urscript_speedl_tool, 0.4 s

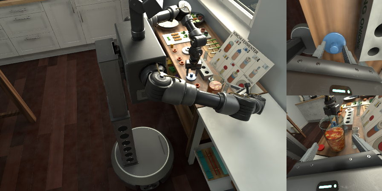R 477 974 896, -52 31 79, 83 0 55, 110. L 310 1064 1154, 0 100 0, 99 0 -11, 55. Base. Camera 1099, -4 74 67, 100 5 0

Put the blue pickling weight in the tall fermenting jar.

speedl(in_tool([0.000, 0.000, 0.000, 0.00, 0.00, 0.00]), a=5) # right
rq_move(0) # right
speedl(in_tool([-0.002, 0.000, 0.002, 0.00, 0.00, 0.00]), a=5) # left
rq_move(221) # left
set_base([0.000, 0.000, 0.000])
